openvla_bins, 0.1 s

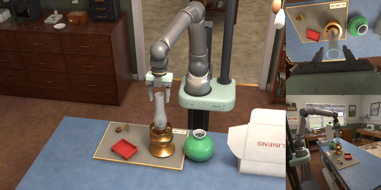R 73 17 1469, 3 89 46, 97 9 -23, 62. Camera 1184, -7 -82 -58

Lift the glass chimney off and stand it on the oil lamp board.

128 128 128 128 127 127 75
